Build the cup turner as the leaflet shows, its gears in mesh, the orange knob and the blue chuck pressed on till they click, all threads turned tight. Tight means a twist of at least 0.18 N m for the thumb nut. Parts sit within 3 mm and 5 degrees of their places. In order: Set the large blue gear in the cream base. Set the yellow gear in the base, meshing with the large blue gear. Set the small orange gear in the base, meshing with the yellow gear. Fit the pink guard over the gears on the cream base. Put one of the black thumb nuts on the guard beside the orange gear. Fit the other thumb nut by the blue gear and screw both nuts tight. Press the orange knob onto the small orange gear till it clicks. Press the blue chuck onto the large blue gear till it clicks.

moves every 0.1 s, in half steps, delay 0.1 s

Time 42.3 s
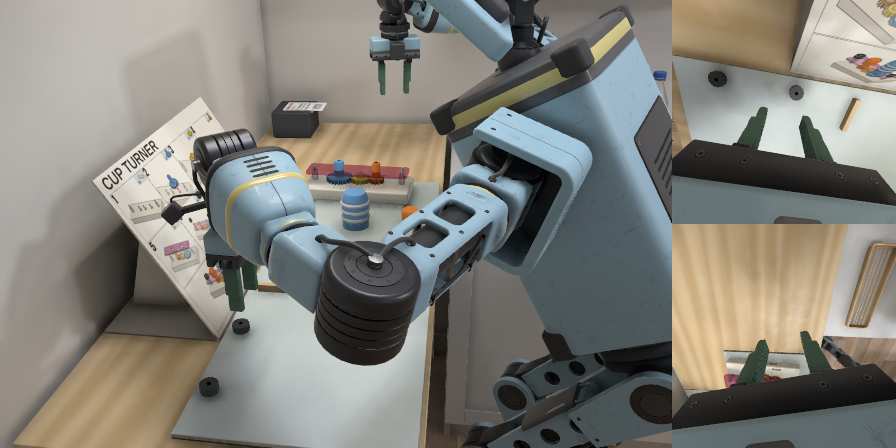C527 R529606629500600500599500511046e602575641 L458631441500600500523500597046e508593382

L463516399e537522482
L472524424
L482530453
L492530479
L495522495
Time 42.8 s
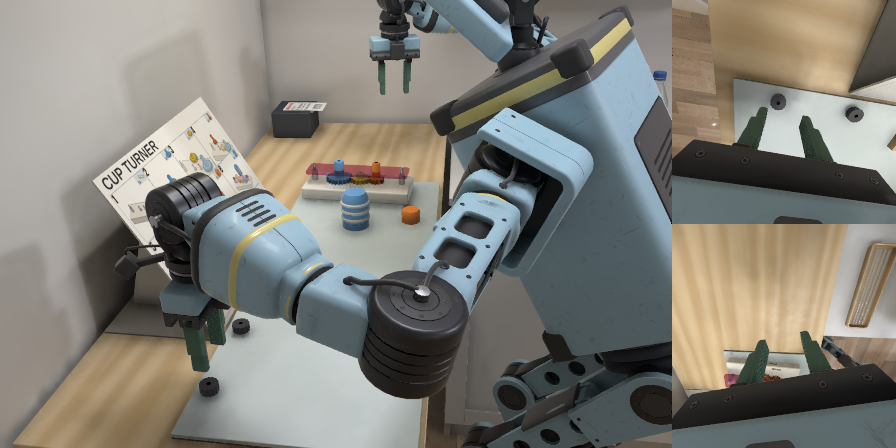C527 R529606629500600500599500511046e602575641 L451636420500600500523500597046e514596379

L498514500
hold
hold
hold
L498516498
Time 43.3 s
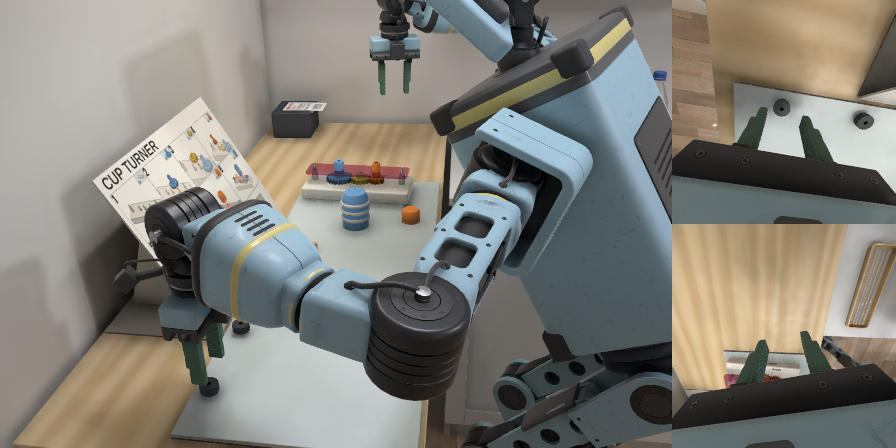C527 R529606629500600500599500511046e602575641 L450639420500600500523500597046e515596378

L495532495
L497536495
L500532498
L500524500
L500518500
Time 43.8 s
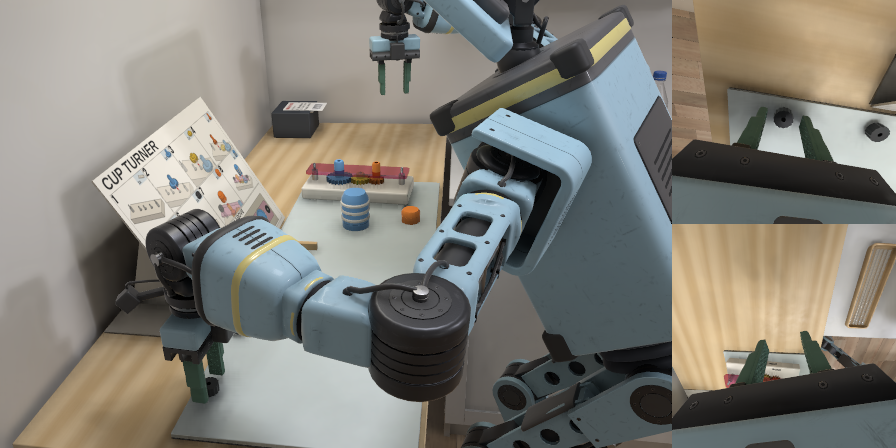C527 R529606629500600500599500511046e602575641 L450647419500600500523500597046e515596378

L500510500
hold
hold
L500500500502500500468
hold
hold
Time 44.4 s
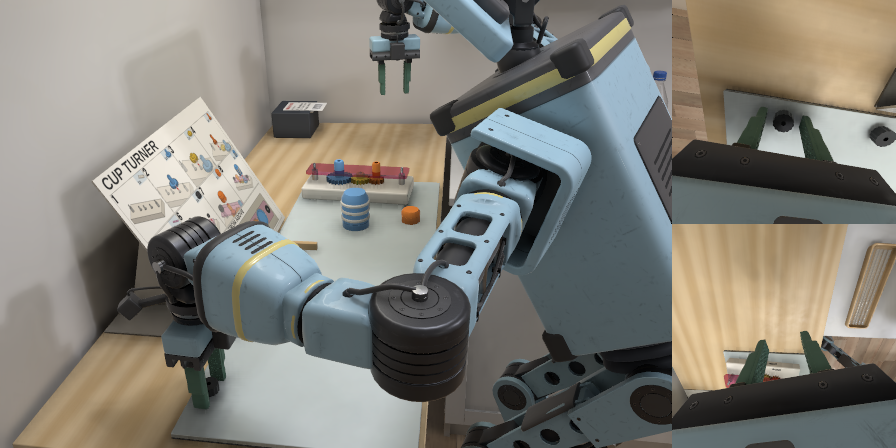C527 R529606629500600500599500511046e602575641 L450649419500600500523500597045e516596378

hold
hold
hold
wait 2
L509472516
L521446541
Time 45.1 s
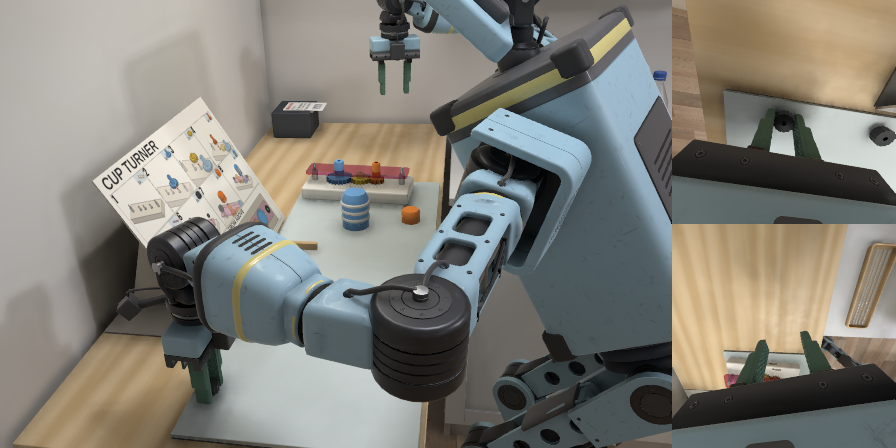C527 R529606629500600500599500511046e602575641 L450648419500600500523500597026e516596378

L537448572
L550464594
L556476607
L557482609500500500500
L557484609
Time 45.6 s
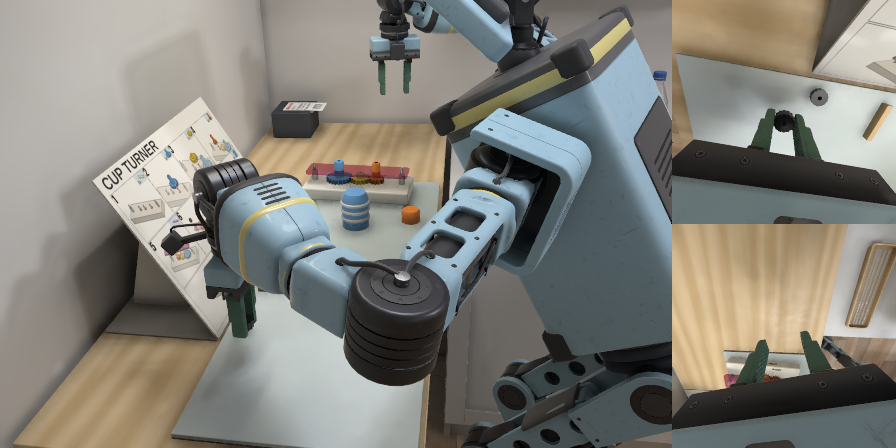C527 R529606629500600500599500511046e602575641 L462637442500600500523500597026e510594381

L557484609
Re500500498 L555484609e432468555
L555482611e428458568
L555482609e427456580
L557484609e429456592
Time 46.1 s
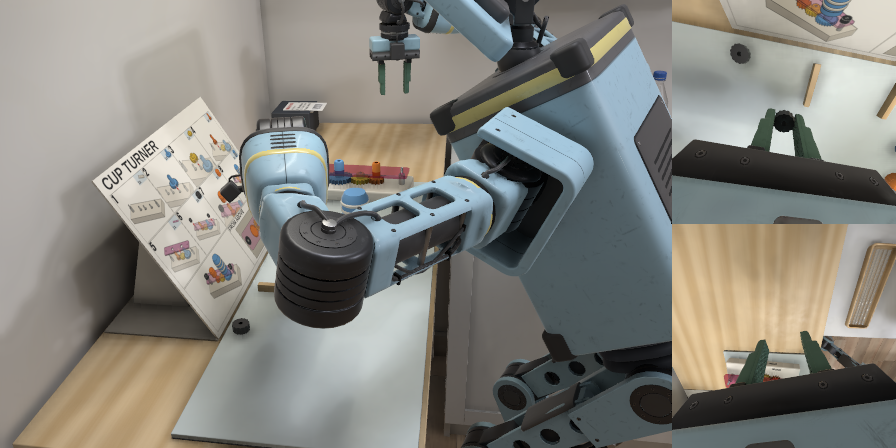C527 R529606629500600500599500511046e602575641 L477632472499600500523500597026e492586394

L557484609e434454605
L555482609e442452616
L555482609e453450622
L555482609
L555482611
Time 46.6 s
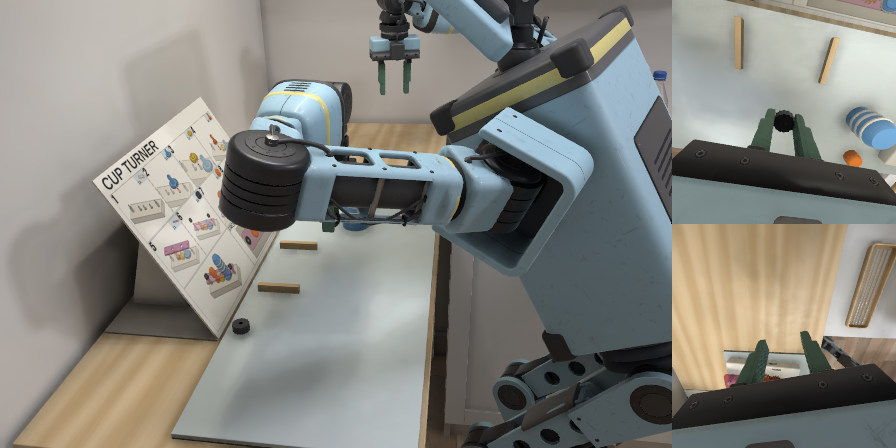C527 R529606629500600500599500511046e602575641 L493628502500600499523501597026e475573424

L555482611
L555482609e500466633
L555482611e512468628
L555482609e521476624
L555482609e531480620
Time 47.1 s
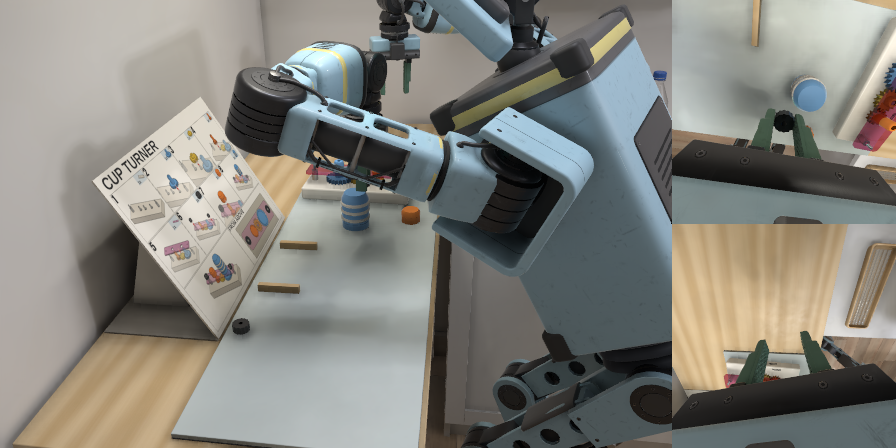C527 R529606629500600500599500511046e602575641 L508623533500600500523500597026e473563460

L555482609
L555484609
L555492609
L552502604e556502597
L541518581e548508576
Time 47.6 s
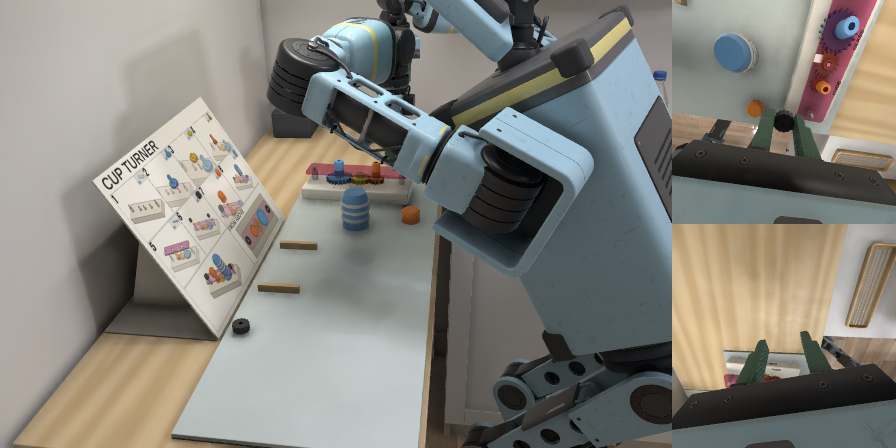C527 R529606629500600500599500511046e602575641 L524620563500600500523500597026e484560492

L525532552
L509538525
L500532508
L498518502
L500510500
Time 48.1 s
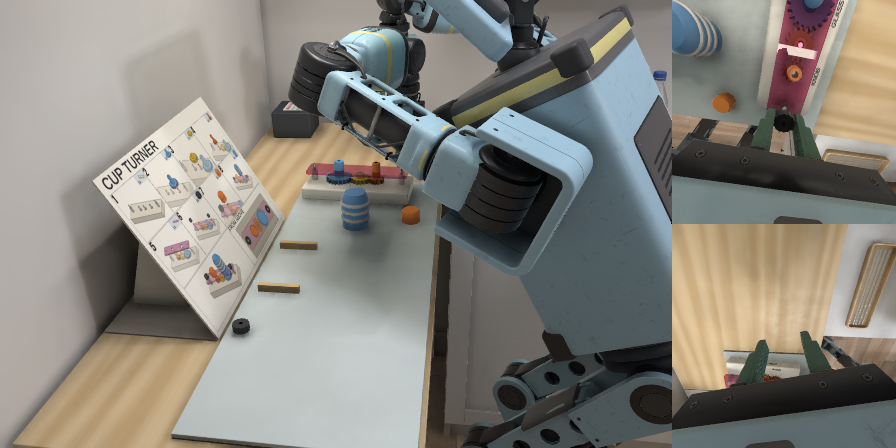C527 R529606629500600500599500511046e602575641 L529627573500600500523500597026e491564505

hold
hold
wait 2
L500508500
L500516500498500498500
L500518500
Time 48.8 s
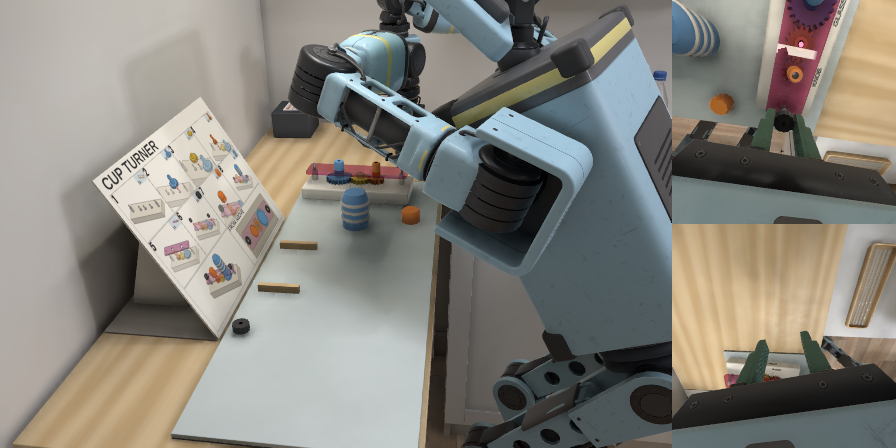C527 R529606629500600500599500511046e602575641 L529629573500600500523500597026e491565505

L500516502500502500500
L502514500500514500500
L500512500500526500500
L498508500500530500500
L500504500500536500500e498504498
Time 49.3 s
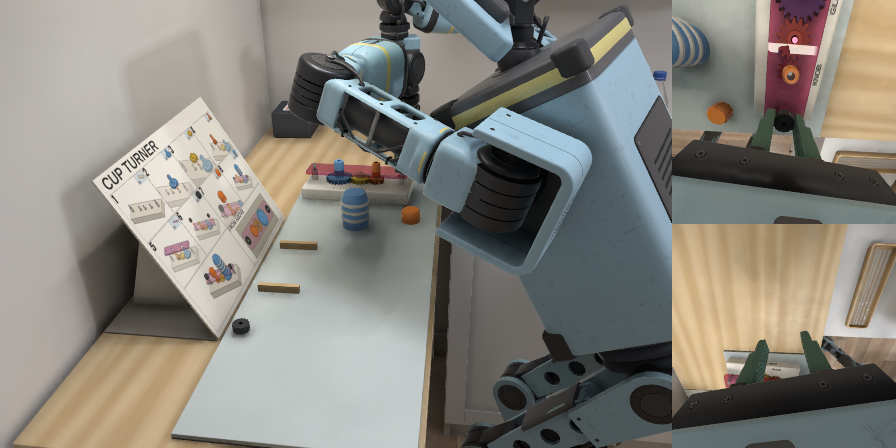C527 R529606629500600500599500511046e602575641 L529633573500600499538500592026e490569506

L500502500500566500500
L500502500500590502500
L500502500500566502500e498506500
hold
hold
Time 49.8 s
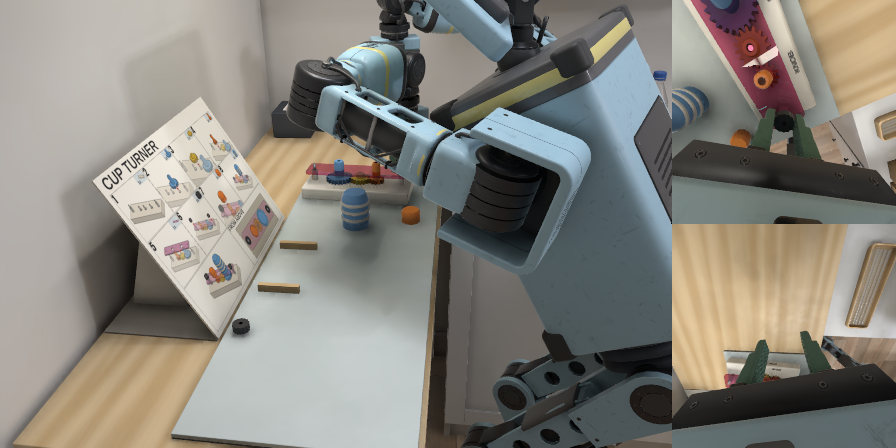C527 R529606629500600500599500511046e602575641 L529634573500600500579500561026e490571506

hold
L500502500498500500513
hold
hold
hold
hold
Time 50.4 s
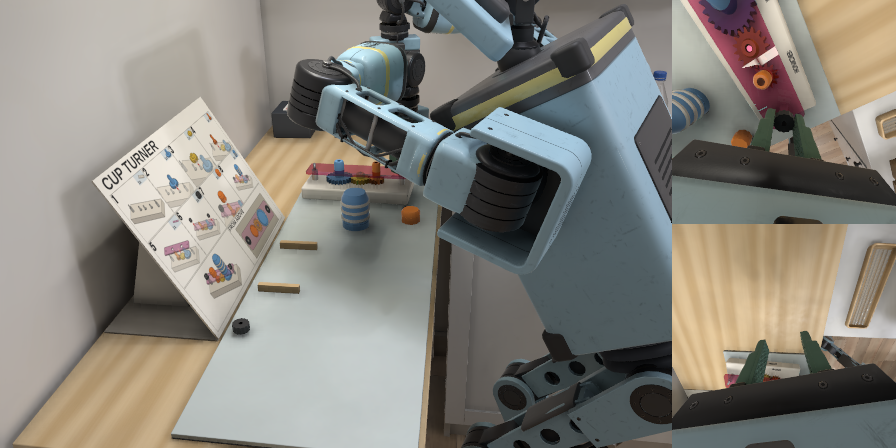C527 R529606629500600500599500511046e602575641 L529634573500600500579500561026e490571506

hold
R501500496500496500500 L500494498
R501504473500472500500 L496466491500498500500
R500510449500446500500 L488440480502496500507
R497514427500432500500e485500497 L467448448502490500500
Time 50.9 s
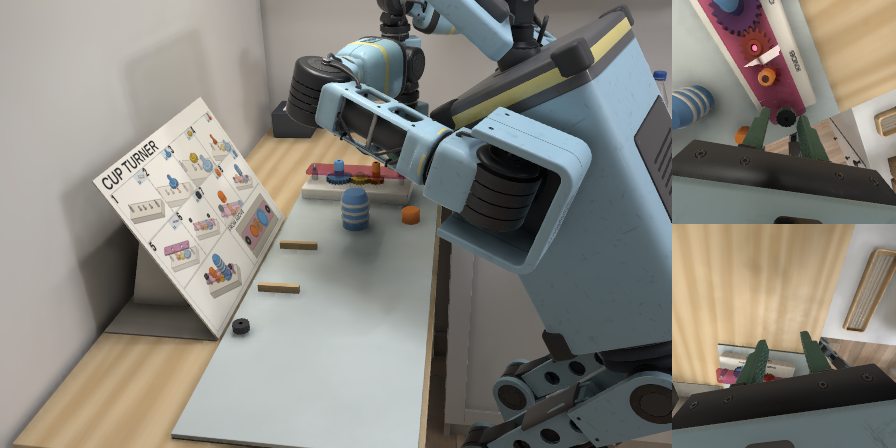C527 R529607626500600500597500525046e601576641 L528629571500600500579500562045e489570506

R499516416500426500500e478496494 L448474415500484500500
R498516413500422500500 L436494399500480500500
R499516414500422500500 L436504397498480500500e450496394
R499516414500420500500 L436508397498480500500e457500388
R499514414500422500500 L439508400500482500500e464506385
